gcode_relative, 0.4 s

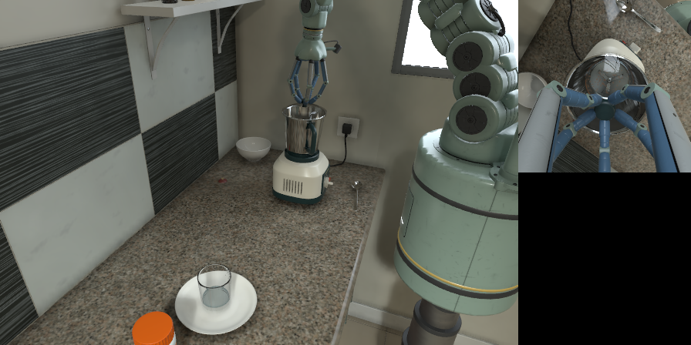R 500 -290 353, 7 -5 -100, 24 97 -3, 23, tips 0 -17 191, 17 -5 191, 11 15 191, -11 15 191, -16 -5 191. Camera 171 865 738, 34 -81 -48, -92 -39 0

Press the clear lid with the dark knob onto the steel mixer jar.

G91 G1 X-0.2 Y0.0 Z-8.7 A0.0 B0.0 C0.0 S8.1
M100 (index) 0.1 2.9 -1.1
M100 (little) 0.0 -1.0 -0.1
